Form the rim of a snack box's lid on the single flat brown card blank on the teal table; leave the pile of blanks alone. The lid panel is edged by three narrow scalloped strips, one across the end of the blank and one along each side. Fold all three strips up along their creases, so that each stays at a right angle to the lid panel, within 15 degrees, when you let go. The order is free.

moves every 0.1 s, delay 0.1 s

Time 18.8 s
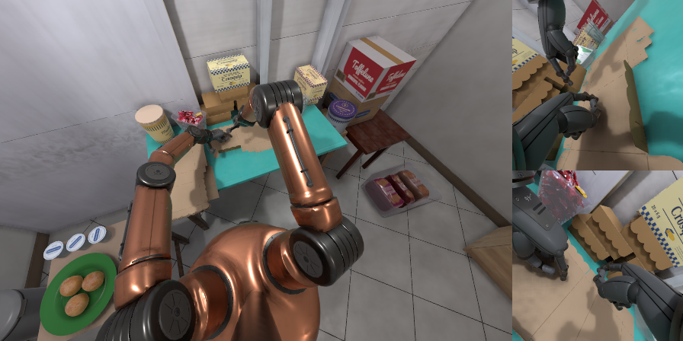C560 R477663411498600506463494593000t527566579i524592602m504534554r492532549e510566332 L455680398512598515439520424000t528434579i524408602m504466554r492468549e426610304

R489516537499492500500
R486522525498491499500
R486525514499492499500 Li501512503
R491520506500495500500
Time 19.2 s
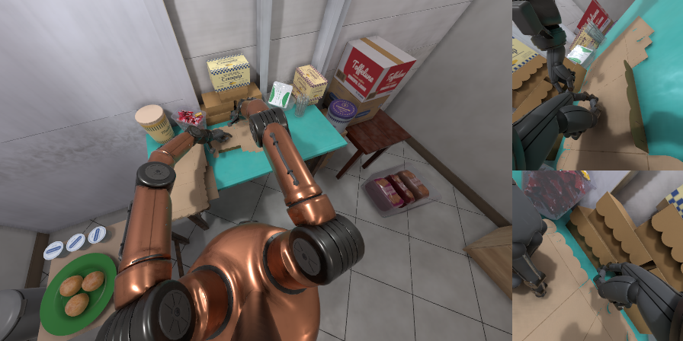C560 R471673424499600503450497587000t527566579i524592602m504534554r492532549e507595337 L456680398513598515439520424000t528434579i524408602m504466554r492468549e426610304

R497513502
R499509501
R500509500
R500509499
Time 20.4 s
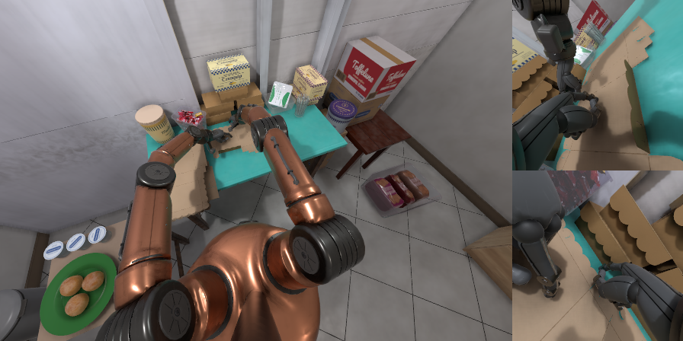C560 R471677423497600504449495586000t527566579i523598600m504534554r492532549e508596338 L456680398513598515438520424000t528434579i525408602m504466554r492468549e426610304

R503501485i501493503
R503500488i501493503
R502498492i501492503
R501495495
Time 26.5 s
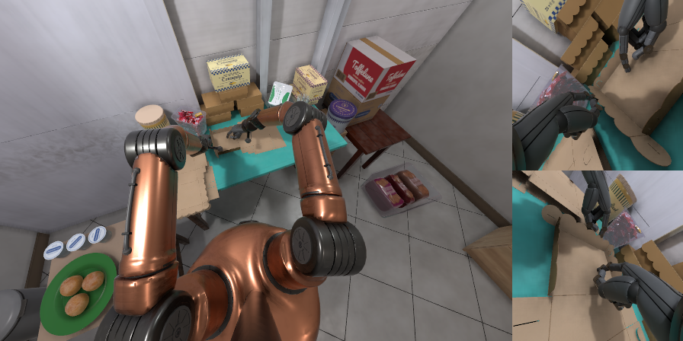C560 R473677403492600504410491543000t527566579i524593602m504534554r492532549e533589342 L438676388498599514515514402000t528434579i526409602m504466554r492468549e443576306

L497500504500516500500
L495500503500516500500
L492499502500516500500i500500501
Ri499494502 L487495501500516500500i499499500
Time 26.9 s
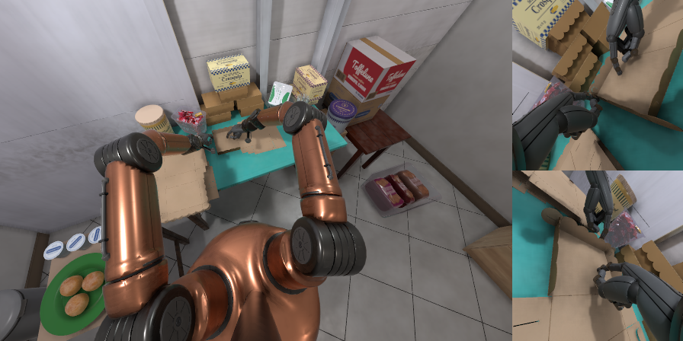C560 R473677403491600504410491542000t527566579i524592602m504534554r492532549e533589341 L437675389501599514490514401000t528434579i526410602m504466554r492468549e426580304

L484492500500515500500i499498500
L489494500i498498499
L496498500
hold
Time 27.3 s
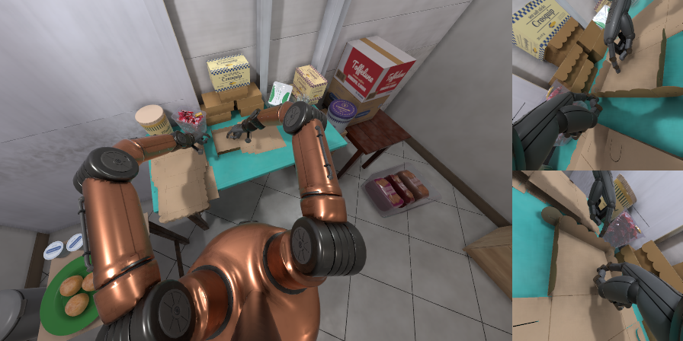C560 R474677403492600504410491542000t527566579i524592602m504534554r492532549e533589342 L432673389504599514472514405000t528434579i525408602m504466554r492468549e413586298

hold
R501494499 L500489500
R501482499 L500476500500501500500
R502470499i499497501 L497462495
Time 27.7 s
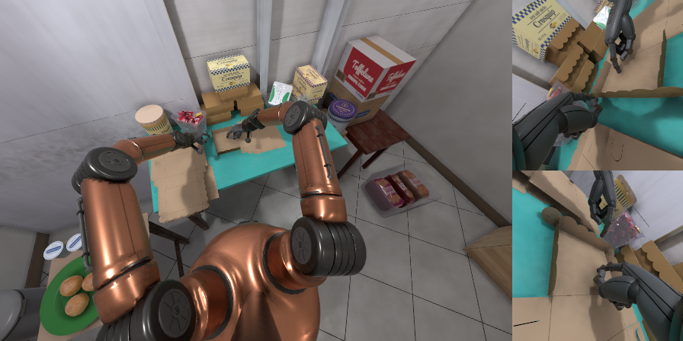C560 R474676403492600503410492542000t527566579i524590603m504534554r492532549e533587341 L432671389504599514472514405000t528434579i524408602m504466554r492468549e413585298

R505464499i501503499 L493456487
R510461498i501505498 L486459478
R518461496 L481467470
R526465494 L480477468
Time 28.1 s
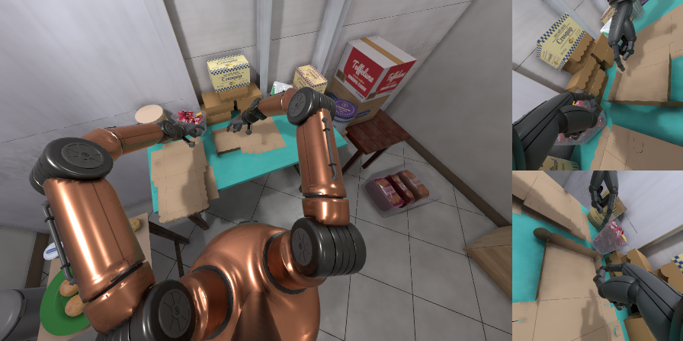C560 R476661402493600503410493543000t527566579i524590603m504534554r492532549e535575339 L428654384504599514471514405000t528434579i524408602m504466554r492468549e409570291

R532471493 L483486472
R532480493 L490493484
R528487494 L497498495
R517494497
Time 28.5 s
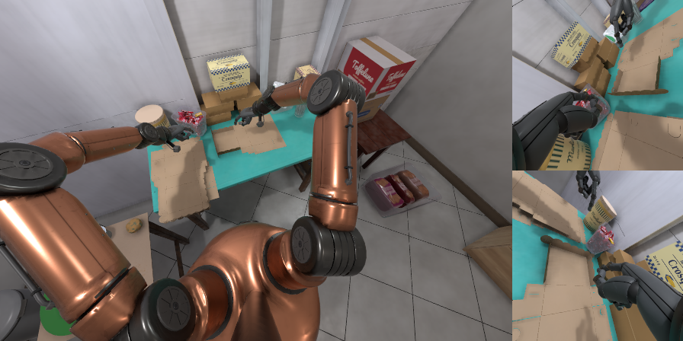C560 R490648399494600503410493543000t527566579i524592602m504534554r492532549e547562333 L421647373504599514471514405000t528434579i524408602m504466554r492468549e402561281

hold
hold
L500499500
hold
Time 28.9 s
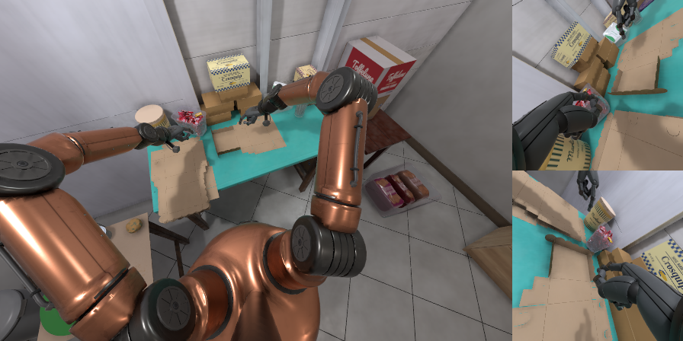C560 R493647398494600503410493543000t527566579i524592602m504534554r492532549e548562332 L421647373504599514471514405000t528434579i524408602m504466554r492468549e402561280

hold
hold
L500499500
hold
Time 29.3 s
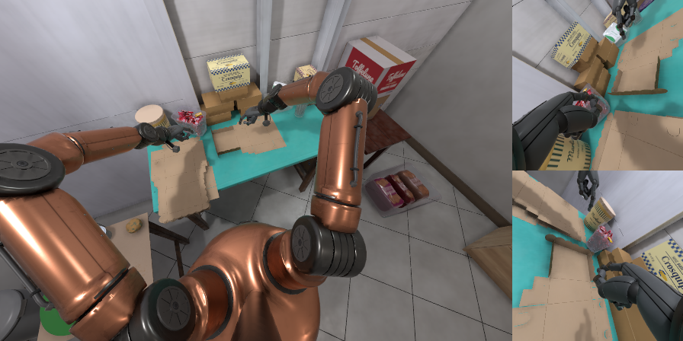C560 R493647398494600503410493543000t527566579i524592602m504534554r492532549e548562332 L421647373504599514471514405000t528434579i524408602m504466554r492468549e402561280

hold
hold
hold
hold
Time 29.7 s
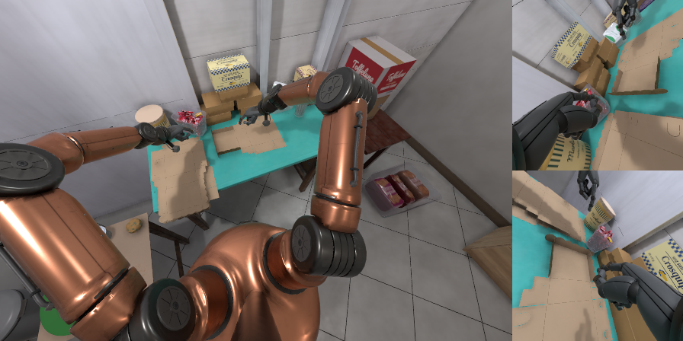C560 R493647398494600503410493543000t527566579i524592602m504534554r492532549e548562332 L421646373504599514471514405000t528434579i524408602m504466554r492468549e402561280

done
